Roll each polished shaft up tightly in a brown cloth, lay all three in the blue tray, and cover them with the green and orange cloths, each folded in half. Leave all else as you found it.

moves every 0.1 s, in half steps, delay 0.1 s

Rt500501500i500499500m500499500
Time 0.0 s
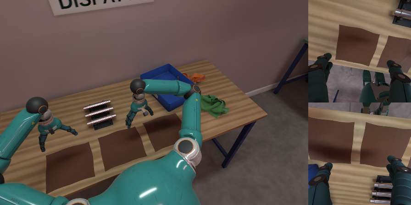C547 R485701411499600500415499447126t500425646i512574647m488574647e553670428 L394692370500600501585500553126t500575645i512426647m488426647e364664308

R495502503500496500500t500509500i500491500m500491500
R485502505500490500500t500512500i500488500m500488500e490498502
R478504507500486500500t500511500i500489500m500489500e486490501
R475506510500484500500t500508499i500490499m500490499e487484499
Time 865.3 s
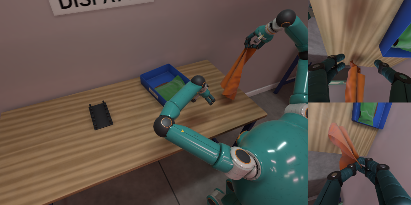C547 R634632487480584551435450557000t500495645i512503647m488502647e703630463 L582700452541582540440492579070t500544646i512457647m488457647e514662368

R500500500498512506500e501494496
R500500500496510505500
R500500500496508505500
R499500502497506503500 L500502500
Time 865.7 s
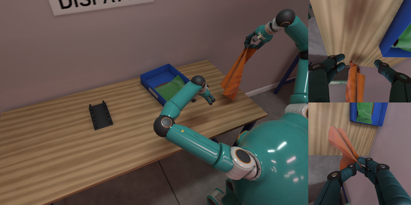C547 R634632487481584550441449563000t500495645i512503647m488502647e703630463 L582700452541582540440492579070t500544646i512457647m488457647e514661368

hold
R500500500
hold
hold
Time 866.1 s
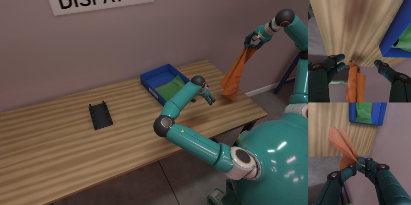C547 R634632487481584550442449564000t500495645i512503647m488502647e703630463 L582700452541582540440492579070t500544646i512457647m488457647e514662368

hold
hold
hold
hold
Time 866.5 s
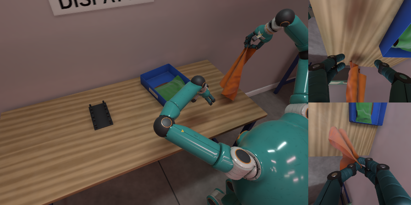C547 R634632487481584550442449564000t500495645i512503647m488502647e703630463 L582700452541582540440492579070t500544646i512457647m488457647e514662368

hold
hold
hold
hold
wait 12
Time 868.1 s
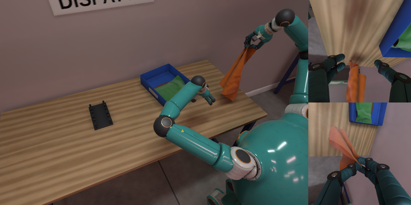C547 R634632487481584550442449564000t500495645i512503647m488502647e703630463 L582700452541582540440492579070t500544646i512457647m488457647e514662368

hold
hold
hold
hold
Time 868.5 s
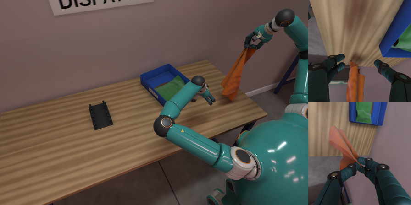C547 R634632487481584550442449564000t500495645i512503647m488502647e703630463 L582700452541582540440492579070t500544646i512457647m488457647e514662368

hold
hold
hold
hold
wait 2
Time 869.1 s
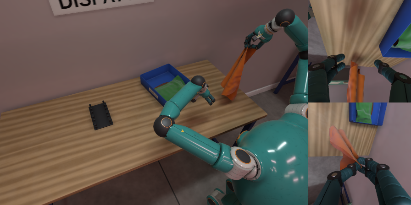C547 R634632487481584550442449564000t500495645i512503647m488502647e703630463 L582700452541582540440492579070t500544646i512457647m488457647e514662368

hold
R499500502501498498500 L503500500501498498500
R497500503501496496500 L506500500503496497500
R498500506501496493500 L510500501504494495500
R496500507502494489500 L514500502505492497500
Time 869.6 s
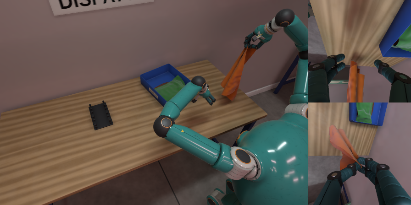C547 R634632487482584551440450562000t500495645i512503647m488502647e702629463 L583700452541581542438492578070t500544646i512457647m488457647e514662368

R495500509503492487500 L517502502507490495500
R495500509502490486500 L518502500508490494500
R495500512503488484500e488488492 L520502502508488494500
R494500513505488483500e488484489 L523500501508486494500
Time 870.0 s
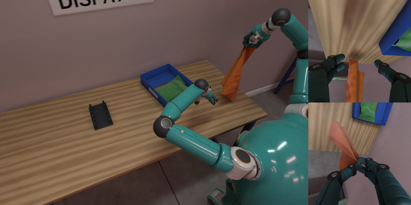C547 R633632489487585551431456557000t500495645i512503647m488502647e699628462 L587701452541577549432490573070t500544646i512457647m488457647e514662367

R494498510503488481500e485486492 L526500501509486492500
R494498513504486480500e483486493 L527500503511484491500
R492500515504484480500e483488493 L529502504511484491500
R492500515504486480500e481490494 L529502504511484491500e505496510
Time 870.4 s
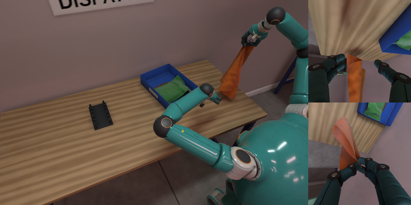C547 R632632492494585553420465549000t500495645i512503647m488502647e696625461 L592701453539571559423490564070t500544646i512457647m488457647e514661368

R492498515504486480500e481488494 L530500502511482491500
R492500515503486479500e481490494 L530502502511482491500
R492502515503486479500e481490494 L530504502512482489500
R492502512504486480500e483492495 L530502502512482489500
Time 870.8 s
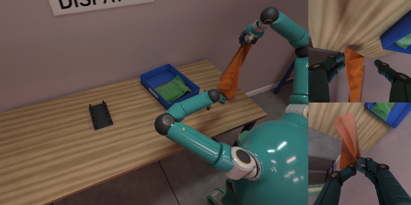C547 R630632495502584554411477539000t500495645i512502647m488502647e692623459 L599701454536563569415491553070t500544646i512457647m488457647e516662372

R492498512506486481500e486494495 L531500504511482491500
R494500513505486483500e484496497 L531500504511482491500
R495500512503488484500e486496498 L529502504511482491500e517544541
R496500510503490484500e487496497 L527502503511484491500e518556543
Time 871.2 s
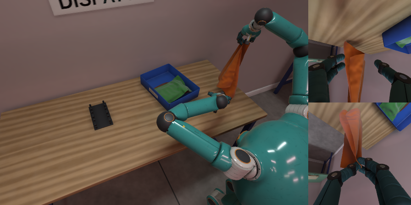C547 R629632498507581558405489529000t500495645i512502647m488503647e688622459 L606701455530555578409493540070t500544646i512457647m488457647e519669380

R495500509502490486500 L527502503509486492500e523554544
R495500506502492489500 L524502503509486492500e524548540
R498498506502494491500 L523500501509486492500e526540537
R499502504501496493500 L520502502508488494500e528538532
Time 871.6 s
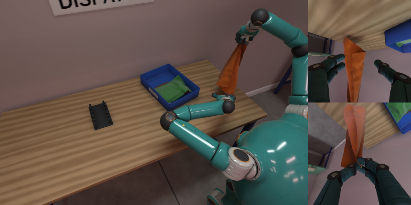C547 R628632500512579560403498522000t500495645i512502647m488503647e686621458 L611700455525547585405497530070t500544646i512457647m488457647e524679389

R497502503501498496500 L519502503507490495500e527536529
L516500503507490495500e526532525
R500500500 L513502501505492497500e520530520
L508502499e515526513
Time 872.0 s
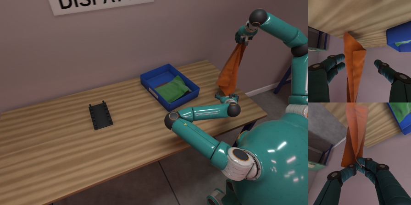C547 R628632501513579560402500521000t500495645i512502647m488503647e686621458 L615701456520542589402499522070t500544646i512457647m488457647e530686394

L504500498501498498500
hold
L500500500
hold
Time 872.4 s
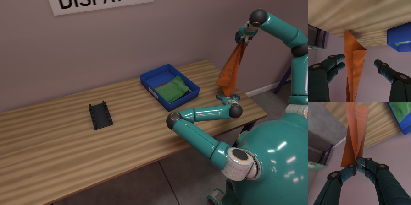C547 R628632500513579560402500521000t500495645i512502647m488503647e686621458 L616701456519541589402500521070t500544646i512457647m488457647e531688395

hold
hold
hold
hold
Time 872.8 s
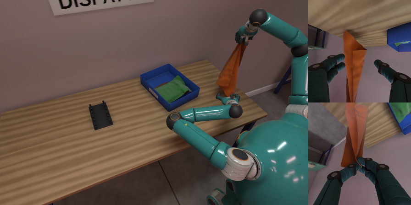C547 R628632500513579560402500521000t500495645i512502647m488503647e686621458 L616701456519541589402500521070t500544646i512457647m488457647e531688395

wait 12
R500500500500502500500
R500500500500504500500
R500500500500508500500e492492493
R500500500500512500500e489488488
R498498499500516500500
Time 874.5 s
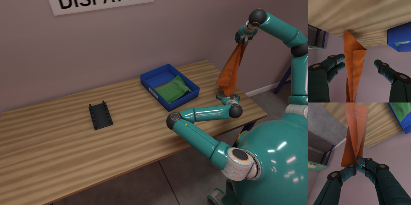C547 R628632501515579560403500524000t500495645i512502647m488503647e685620458 L616701456519541589402500521070t500544646i512457647m488457647e531688395

R499498502500518500500e480486483
R499498502503520500500e479480479
R500498500503522500500e476482479
R498500499500524500500e472482478 L500500500
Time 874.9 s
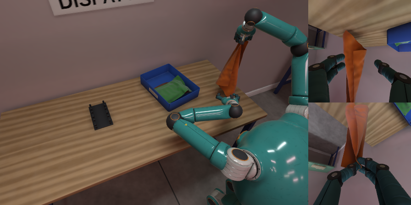C547 R628632501523578558407500537000t500495645i512502647m488503647e681617454 L615701456519541589402500521070t500544646i512457647m488457647e531688395

R499500502500526500500e467484477
R499498502501526498500e466486475
R499500502501524498500e465488477
R497498500502524501500e465490477
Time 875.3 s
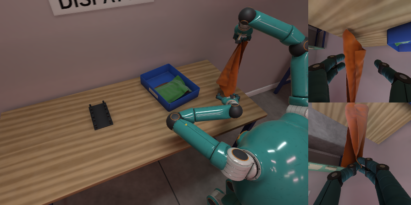C547 R628632501535578552417500555000t500495645i512503647m488502647e672613448 L615701456519541589402500521070t500544646i512457647m488457647e531688395

R500498500502524501500e463492478
R500498500501522498500e465494480
R499498502501520498500e465496482
R497500503500516500500e469500486
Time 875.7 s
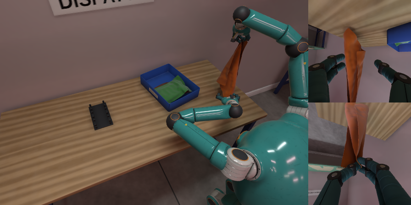C547 R628632500543578546428500569000t500495645i512503647m488502647e665612443 L616701456519541589402500521070t500544646i512457647m488457647e531688395

R499502504500512500500
R500500503500510500500e481502491
Re485500490
R498498499500502500500
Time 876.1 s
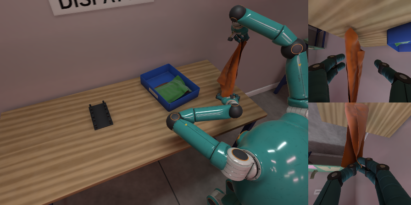C547 R627632501547578541434500575000t500495645i512503647m488502647e660612442 L616701456519541589402500521070t500544646i512457647m488457647e531688395

hold
hold
hold
hold
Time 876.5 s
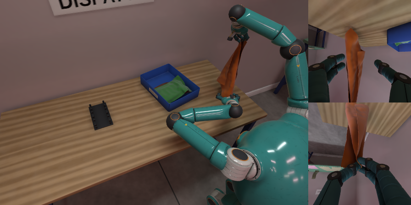C547 R627632501547578541434500575000t500495645i512503647m488502647e660613441 L616701456519541589402500521070t500544646i512457647m488457647e531688395

hold
hold
hold
hold
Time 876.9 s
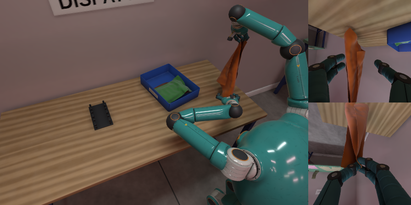C547 R627632501547578541434500575000t500495645i512503647m488502647e660613441 L615701456519541589402500521070t500544646i512457647m488457647e531688395

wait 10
L500500506t500493500i500507500m500507500e504508501
L502500513500498500500t500488500i500512500m500512500e510518506
L504500520t500488500i500512500m500512500e518530510
L507500525502496501500t500488500i500512500m500512500e522538514
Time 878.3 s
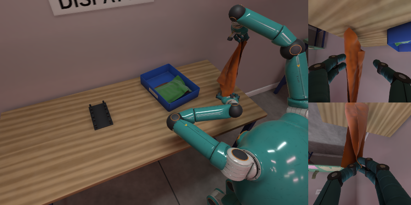C547 R627632501547578541434500575000t500495645i512503647m488502647e660612441 L616701457518541589402500520059t500539646i512462647m488462647e531690396

L508498534503496500500t500498500i500502500m500502500e526538515
L509498538503496500500t500494499i500504499m500505499e525524514
L510498540503494500500t500498500i500501500m500501500e524508516
L510496543503494500500t500495499i500504499m500504499e524498518
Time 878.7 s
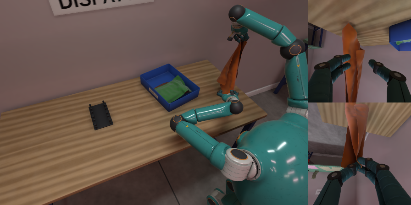C547 R627632501547578541434500575000t500495645i512503647m488502647e660612441 L618700465515539591401500517040t500529645i512471646m488472647e538697400

L510498543503494500500t500498500i500503500m500503500e521498519
L510498543503494500500t500498500i500501500m500502500
L510496540t500495499i500503499m500504499
L508498539501496498500t500499500i500501500m500501500
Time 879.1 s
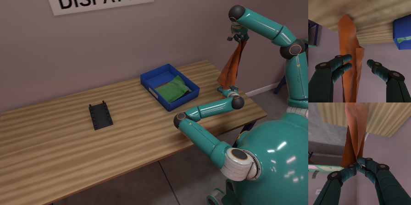C547 R627632501547578541434500575000t500495645i512503647m488502647e660613441 L620700475511538592401500512034t500526645i512474646m488474646e543697404

L508498534503494500500t500497500i500503500m500503500
L506498529503496500500t500500501i500499501m500499501
L506498521t500501501i500501501m500500501
L502500515501498498500
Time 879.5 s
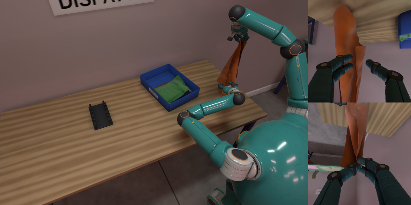C547 R627632501547578541434500575000t500495645i512503647m488502647e660613441 L621699482509537593400500509030t500523645i512475646m488476647e547697406

L502500507i500501500
Lt500501500
hold
hold
hold
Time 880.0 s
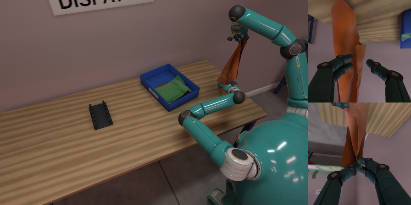C547 R627632501547578541434500575000t500495645i512503647m488502647e660613441 L621699483508536593400500509032t500525646i512476647m488476647e547697406

hold
L500502503
L501502508
L501504514
L503506518e505494504
L503510521
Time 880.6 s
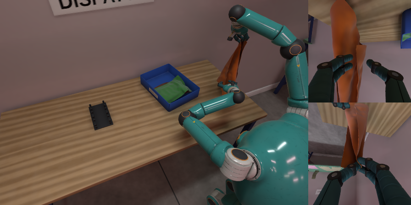C547 R627632501547578541434500575000t500495645i512503647m488502647e660613441 L622700485508536593400500509032t500525646i512476647m488476647e548697407

L503510524
L502510525
L502508525
L503508524
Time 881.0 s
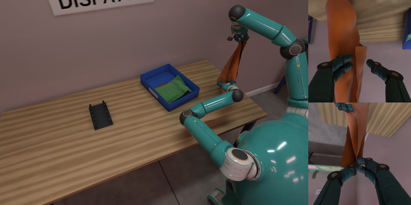C547 R627632501547578541434500575000t500495645i512503647m488502647e660613441 L622702490508536593400500509032t500525646i512476647m488476647e549697407

L503508518
L501506514
L501504508
L502502504
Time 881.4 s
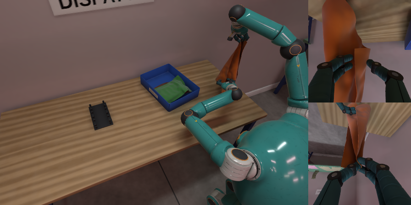C547 R627632501547578541434500575000t500495645i512503647m488502647e660613441 L623703494508536593400500509032t500525646i512476647m488476647e551698408

L502500501
hold
hold
hold
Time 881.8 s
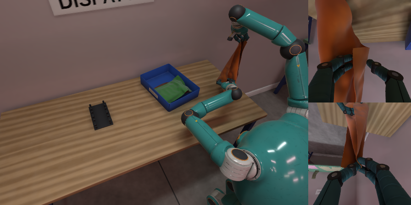C547 R627632501547578541434500575000t500495645i512503647m488502647e660613441 L623703495508536593400500509032t500525646i512476647m488476647e552698408

hold
hold
hold
hold
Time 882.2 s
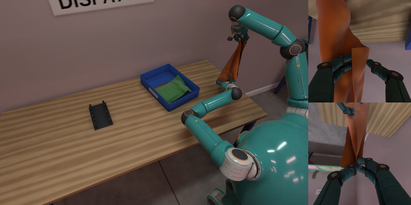C547 R627632501547578541434500575000t500495645i512503647m488502647e660613441 L623703495508536593400500509032t500525646i512476647m488476647e552698408

hold
hold
hold
hold
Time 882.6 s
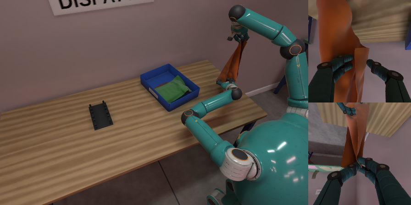C547 R627632501547578541434500575000t500495645i512503647m488502647e660613441 L623703495508536593400500509032t500525646i512476647m488476647e552698408

hold
hold
hold
hold
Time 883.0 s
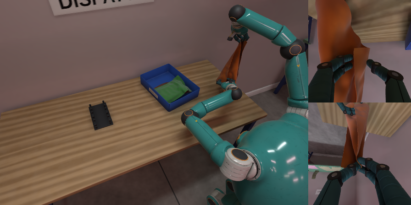C547 R627632501547578541434500575000t500495645i512503647m488502647e660613441 L623703495508536593400500509032t500525646i512476647m488476647e552698408

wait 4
Lt500498500i500501500m500502500
L500502503t500494500i500505500m500506500
L500504506
L500502506t500494500i500505500m500506500
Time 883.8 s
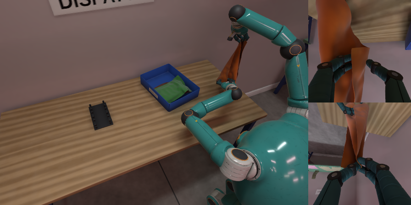C547 R627632501547578541434500575000t500495645i512503647m488502647e660613441 L623704495508536593400500509026t500522646i512478647m488479647e552698408

Lt500494500i500505500m500506500
Lt500494500i500505500m500506500
Lt500494500i500505500m500506500
Lt500494500i500505500m500506500
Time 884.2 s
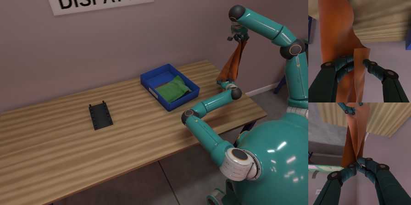C547 R627632501547578541434500575000t500495645i512503647m488502647e660613441 L623704496508536593400500509013t500515646i512484647m488486647e552698409

Lt500494500i500505500m500506500
Lt500494500i500505500m500506500
Lt500494500i500505500m500507500
Lt500494500i500505500m500507500
